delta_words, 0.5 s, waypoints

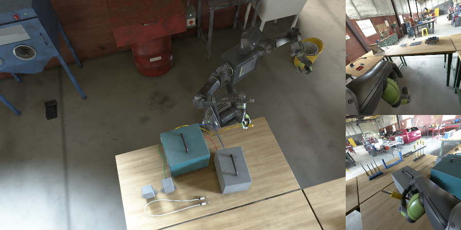R 426 1704 884, 56 69 -47, -65 0 -76, 0, tips 16 35 106, 19 53 108, 7 45 63, -10 43 55, -22 42 51. L 910 1703 1333, -1 91 -42, -78 26 57, 15, tips 17 -26 107, 17 -68 108, 6 -43 75, -10 -40 67, -21 -39 59. Base. Camera 2040, -5 86 51, 100 6 0

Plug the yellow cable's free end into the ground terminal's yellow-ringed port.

R right 2 up 1t503510496i502491495m500500500r500500500l500500500 L right 0 close 1t500500500i500500500m500500500r500500500l500500500 B500500500
